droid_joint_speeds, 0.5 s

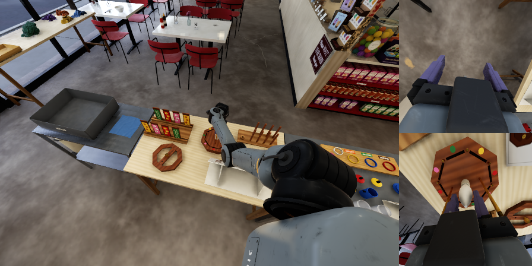R joints 22 20 54 54 43 -80 83, 324 -685 141, 0 0 -100, 2 100 0, 37. L joints -27 16 -20 135 -4 -95 29, 276 169 260, 18 0 -98, 0 -100 0, 94. Torso joints 668. Base. Head -66 55. Camera 190 -66 991, 24 -52 -82, -91 -41 0

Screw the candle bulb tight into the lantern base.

[-0.22, -0.01, -0.01, 0.19, -0.93, -0.14, -1.17, 0.60, 0.00, 0.00, 0.00, 0.00, 0.00, 0.00, 0.00, 0.00, 0.000, 0.000, 0.000, 0.000, 0.00, 0.00]
